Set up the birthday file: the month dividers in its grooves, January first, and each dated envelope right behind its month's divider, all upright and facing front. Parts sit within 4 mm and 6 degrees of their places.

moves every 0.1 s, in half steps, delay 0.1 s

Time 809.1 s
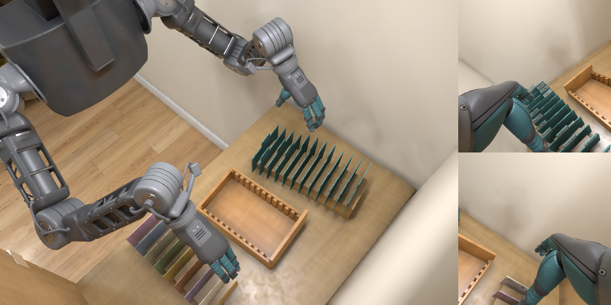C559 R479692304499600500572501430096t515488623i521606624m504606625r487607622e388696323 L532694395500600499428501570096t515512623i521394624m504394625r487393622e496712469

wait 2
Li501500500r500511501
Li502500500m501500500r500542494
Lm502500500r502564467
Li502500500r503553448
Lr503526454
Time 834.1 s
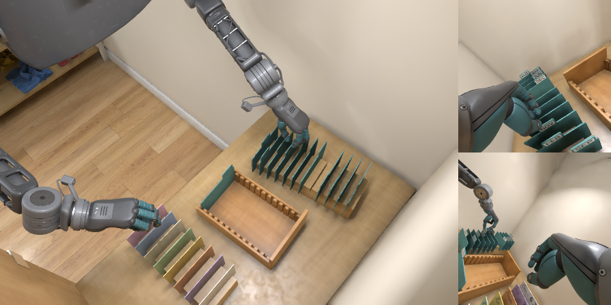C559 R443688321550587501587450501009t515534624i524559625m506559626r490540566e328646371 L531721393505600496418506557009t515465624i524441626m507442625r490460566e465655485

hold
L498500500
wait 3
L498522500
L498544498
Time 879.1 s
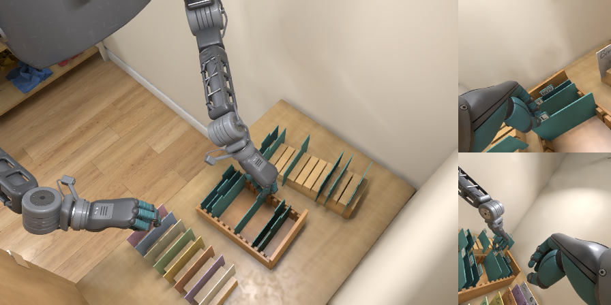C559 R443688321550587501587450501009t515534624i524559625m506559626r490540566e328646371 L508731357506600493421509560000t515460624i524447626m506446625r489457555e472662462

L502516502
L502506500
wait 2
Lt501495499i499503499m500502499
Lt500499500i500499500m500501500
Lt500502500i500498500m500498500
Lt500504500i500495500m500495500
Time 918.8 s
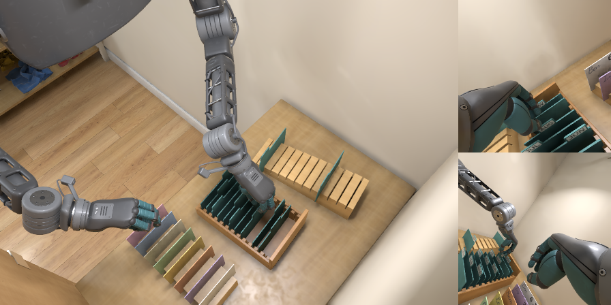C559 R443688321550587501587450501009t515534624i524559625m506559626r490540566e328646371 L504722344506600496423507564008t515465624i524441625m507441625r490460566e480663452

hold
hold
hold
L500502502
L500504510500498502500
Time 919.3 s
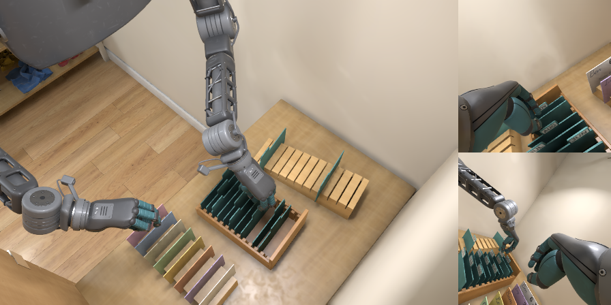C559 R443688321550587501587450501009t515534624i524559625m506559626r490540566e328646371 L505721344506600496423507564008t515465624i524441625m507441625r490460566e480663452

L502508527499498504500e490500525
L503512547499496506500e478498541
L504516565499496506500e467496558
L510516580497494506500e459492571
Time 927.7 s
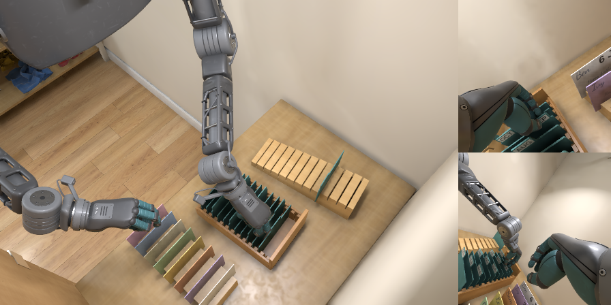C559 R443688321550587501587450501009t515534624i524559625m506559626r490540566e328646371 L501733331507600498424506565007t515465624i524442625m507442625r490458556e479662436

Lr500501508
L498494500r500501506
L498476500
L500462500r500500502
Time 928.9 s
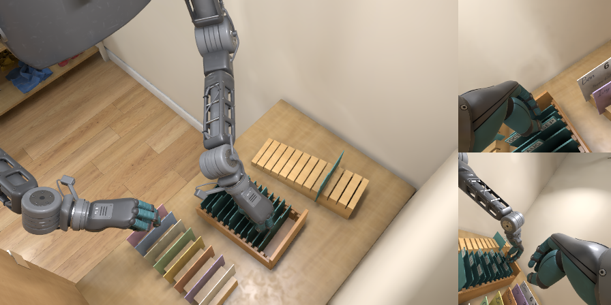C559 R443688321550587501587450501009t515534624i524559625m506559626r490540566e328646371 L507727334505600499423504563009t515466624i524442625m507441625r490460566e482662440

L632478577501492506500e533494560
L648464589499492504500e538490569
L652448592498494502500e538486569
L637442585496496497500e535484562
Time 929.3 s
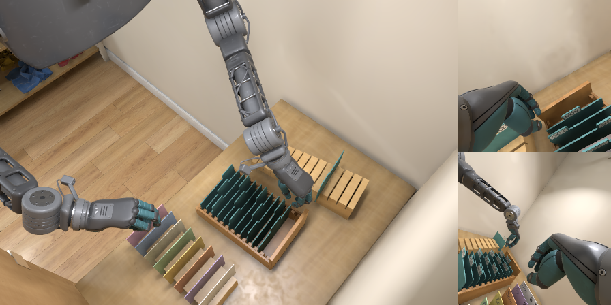C559 R443688321550586501586450501009t515534624i524559625m506559626r490540566e328646371 L536720352502600499419502559009t515466624i524442625m507441625r490460566e489660453

L609444569495498495500e527484551
L570460545497498495500e517490533
L531480521
L507494505
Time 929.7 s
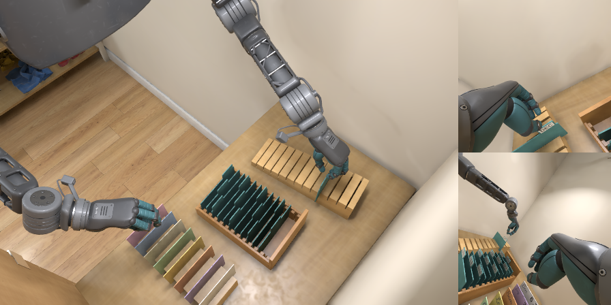C559 R443688321550586501586450501009t515534624i524559625m506559626r490540566e328646371 L552711362505600496419506558009t515466624i524442625m507441625r490460566e493658461

L500500500
hold
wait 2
L500514500
L500530500
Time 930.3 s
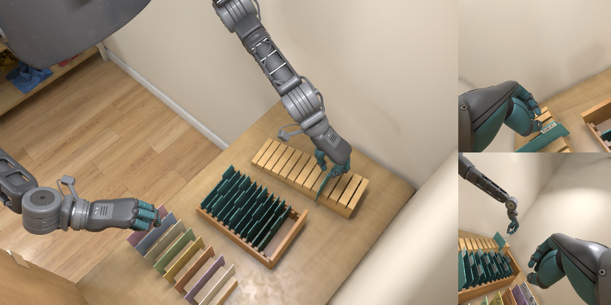C559 R443688321550587501587450501009t515534624i524559625m506559626r490540566e328646371 L552711362505600497419506558009t515466624i524442625m507441625r490460566e493658461

L500548500
L498554500
L498542500
L500524500t500495500i500503500m500504500
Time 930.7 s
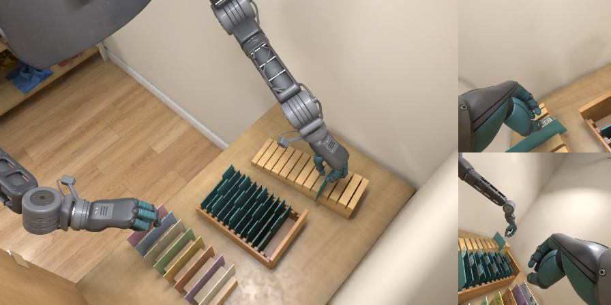C559 R443688321550587501587450501009t515534624i524559625m506559626r490540566e328646371 L552721362505600497419506558009t515466624i524442625m507441625r490460566e491659459

L502510500
Li500504500m500505500
L500502500t500496500i500504500m500505500
Lt500496500i500504500m500505500
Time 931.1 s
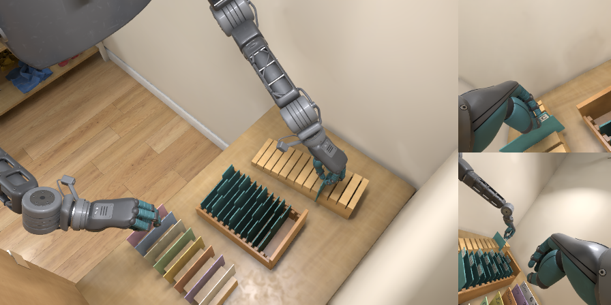C559 R443688321550587501587450501009t515534624i524559625m506559626r490540566e328646371 L552723362505600497419506558001t515461624i524445625m507445625r490460566e491659458

Lt500501500i500504500m499500500
Lt501495498i499501499m499501499
L500498500t501490496i499502498m499503497r500500498
L500480500t501486495i498502498m500505497r500500497
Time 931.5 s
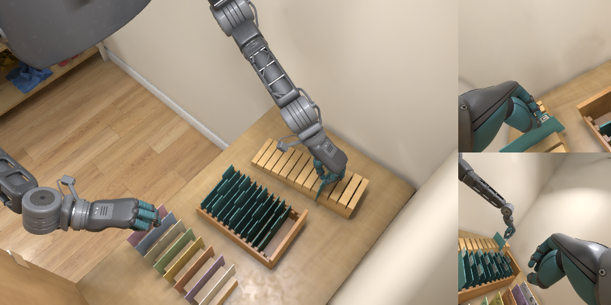C559 R443688321550587501587450501009t515534624i524559625m506559626r490540566e328646371 L552723362505600497419506558000t515462625i524447626m506446625r490460566e491659458

L500456498t501489496i499504498
L493432493r500500497
L482420483r500500497
L465426464498502502500
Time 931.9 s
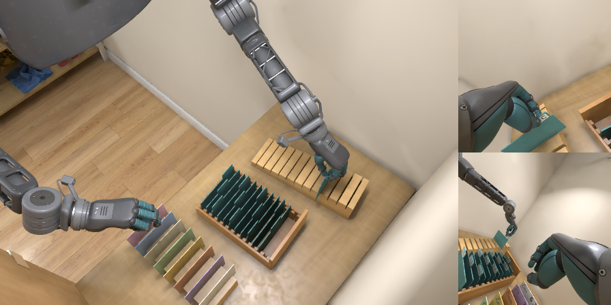C559 R443688321550587501587450501009t515534624i524559625m506559626r490540566e328646371 L552715362505600497418506558000t515459624i524446625m507446625r490460563e492659459

L449440448r500500497
L437456436497504504500
L432468431495504503500
L430482429495504503500r500499498e481508453
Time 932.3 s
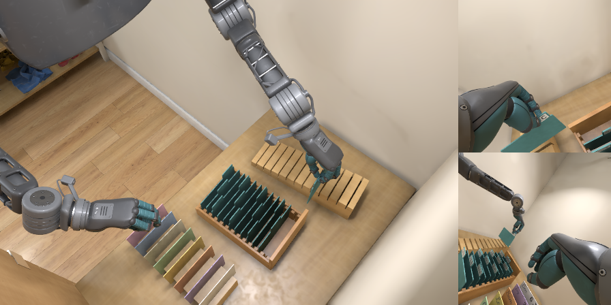C559 R443688321550587501587450501009t515534624i524559625m506559626r490540566e328646371 L541701350503600494420506559000t515459624i524446625m507446625r490459559e489661452

L428488426495504503500e485504451
L430494427496504501500e503498454
L432498429496504501500r500499499e517494456
L439504438e528488460
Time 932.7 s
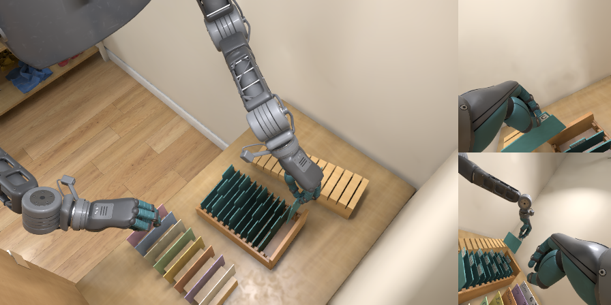C559 R443688321550587501587450501009t515534624i524559625m506559626r490540566e328646371 L526699335501600491421506561000t515459624i524446625m507446625r490458557e489661442

L449506448498502502500e530486464
L465506464e524488473
L479506479e515492482
L489504490e507496491
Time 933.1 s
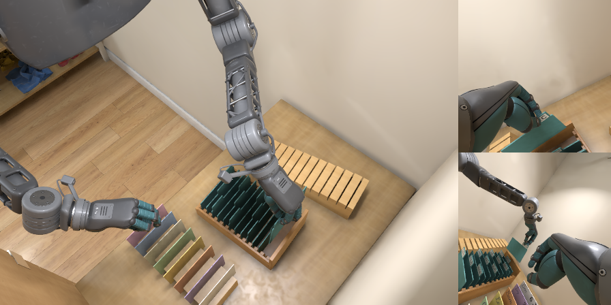C559 R443688321550587501587450501009t515534624i524559625m506559626r490540566e328646371 L516700325500599490422506562000t515459624i524446625m507446625r490458556e493658436

hold
hold
hold
hold
hold
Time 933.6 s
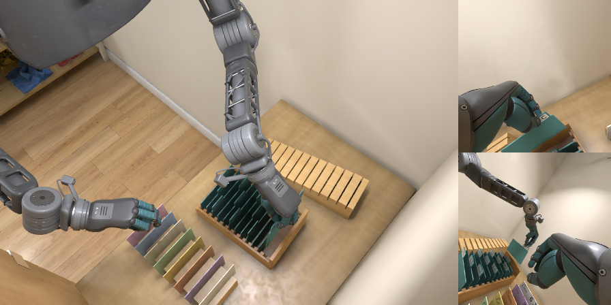C559 R443688321550587501587450501009t515534624i524559625m506559626r490540566e328646371 L515701324500599490422506562000t515459624i524446625m507446625r490458556e494658436

hold
L498512498
L498528498500502498500
L496548497
L500562498
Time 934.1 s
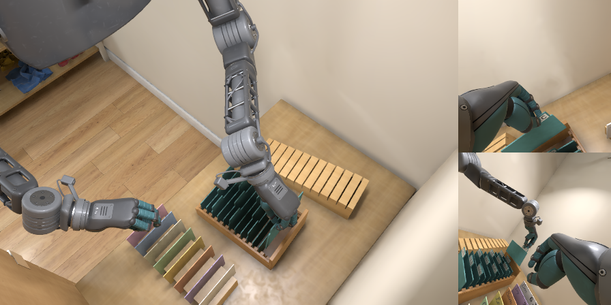C559 R443688321550587501587450501009t515534624i524559625m506559626r490540566e328646371 L515706324501599490422507563000t515459624i524446625m507446625r490458556e493658435

L500568498
L502564500
L502548502
L504534503
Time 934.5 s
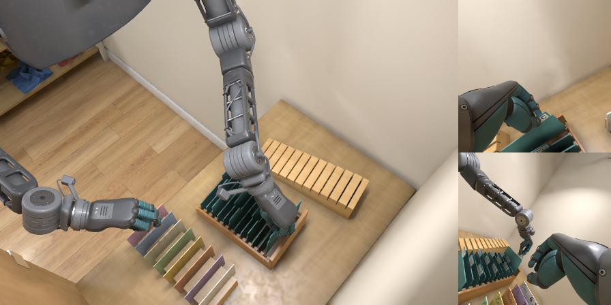C559 R443688321550587501587450501009t515534624i524559625m506559626r490540566e328646371 L515719324500600490422507563000t515459624i524446625m507446625r490458556e490659434

L500530498505500497500
L493536491509500493500
L488542484511500492500
L490546484511500492500
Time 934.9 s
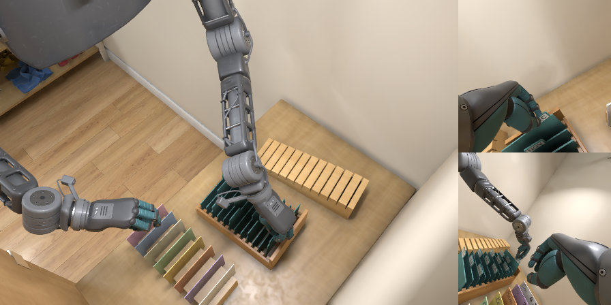C559 R443688321550587501587450501009t515534624i524559625m506559626r490540566e328646371 L514727322504600495423506563000t515459624i524446625m507446625r490458556e488659429

L494538489509500493500
L497528495
L498516500
hold
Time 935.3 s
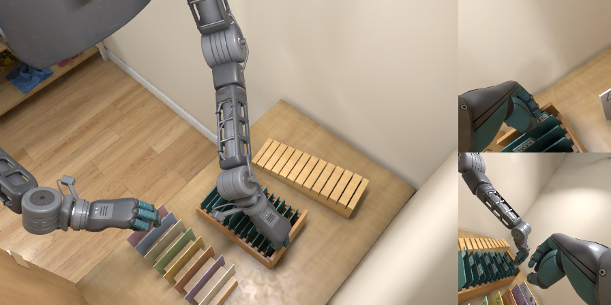C559 R443688321550587501587450501009t515534624i524559625m506559626r490540566e328646371 L513733321507600500423505564000t515460624i524446625m507446625r490458556e486658424

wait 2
Lt501493498i499503499m499504498r500499499
Lt500498500i500501500m500501500r500499500
Lt500501500i500499500m500499500r500501500
Lt500503500i500497500m500497500r500501501
Li500497500
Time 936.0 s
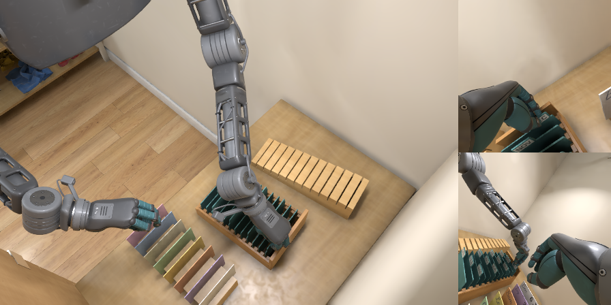C559 R443688321550587501587450501009t515534624i524559625m506559626r490540566e328646371 L513733321507600499423506564001t515462624i524445625m507445625r490458556e486658424

Lm500498500
Lt500501500m500498500r500501502
Lt500502500i500499500m500498500r500501505
Lr500501505
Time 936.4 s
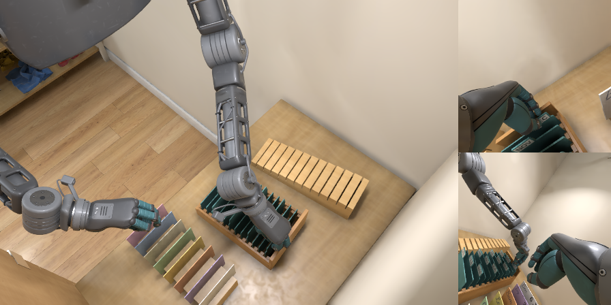C559 R443688321550587501587450501009t515534624i524559625m506559626r490540566e328646371 L513733321507600499423506564005t515463624i524443625m506443625r490459558e486658424

L500498500i500499500r500501506
L502494502r500501505
L502472514e515502522
L503446531
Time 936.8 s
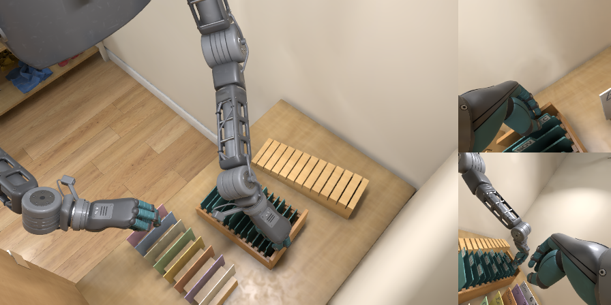C559 R443688321550587501587450501009t515534624i524559625m506559626r490540566e328646371 L513730322507600499423506563008t515465624i524442625m506442625r490460565e487658426

L506430555
L508432570502500500500
L506458552
L503484521
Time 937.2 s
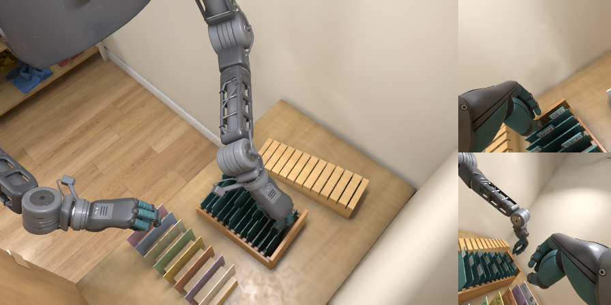C559 R443688321550587501586450501009t515534624i524559625m506559626r490540566e328646371 L515718334507600500423506564008t515465624i524442625m506442625r490460566e491660440

hold
L500500500
hold
L500500500500500502500
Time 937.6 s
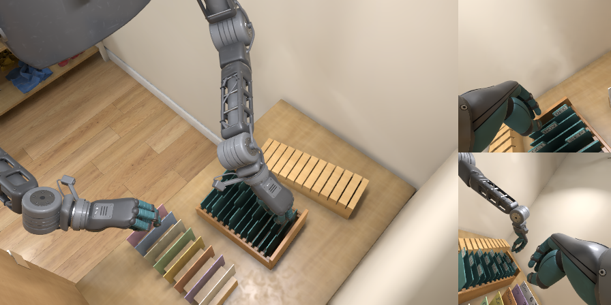C559 R443688321550587501587450501009t515534624i524559625m506559626r490540566e328646371 L515717334507600500423505564008t515465624i524442625m506442625r490460566e491660440

L497504506501502504500
L492508513505504509500e495504507
L489512521508508513500e488506512
L484514526507510517500e483506518
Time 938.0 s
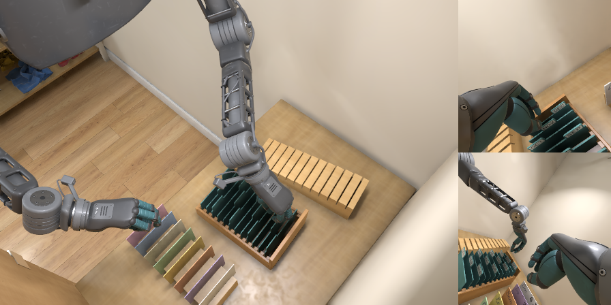C559 R443688321550587501587450501009t515534624i524559625m506559626r490540566e328646371 L513719336501600503425499566008t515465624i524442625m506442625r490460566e490660442

L483514532507512519500e480506523
L480516537507516523500e476508527
L478514541506520527500e473508530
L477510545504522529500e471508534
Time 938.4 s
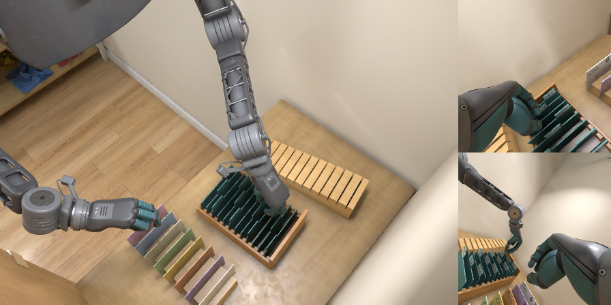C559 R443688321550587501587450501009t515534624i524559625m506559626r490540566e328646371 L509722344486599508434484573008t515465624i524442625m506442625r490460566e485662447

L478506549498526528500e468506540
L482500554492528527500e465504543
L485494556488528526500e463502547
L491488559482528524500e460500549
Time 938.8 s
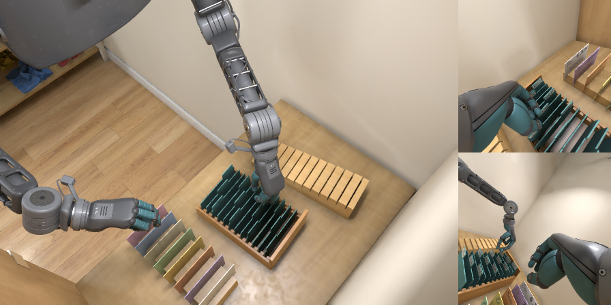C559 R443688321550587501587450501009t515534624i524559625m506559626r490540566e328646371 L504722355469595508452477585008t515465624i524442625m506442625r490460566e478663456

L499482561475528516500e458498550
L507476564470526512500e458496552
L512470567467524505500e458492552
L520466570464520499500e458488552
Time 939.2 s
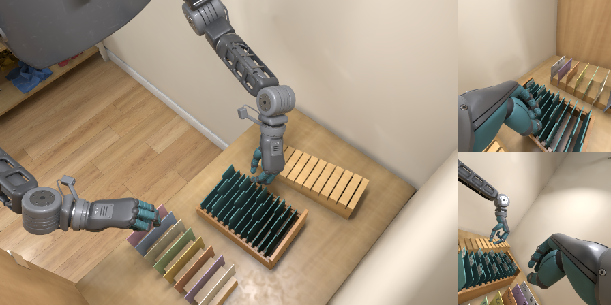C559 R443688321550587501587450501009t515534624i524559625m506559626r490540566e328646371 L505717368461592496470492595008t515465624i524442625m506442625r490460566e469662467

L526462571463518492500e458486550
L532458572464514486500e460484549
L534456572465512480500e463482547
L536456572467508477500e465480545
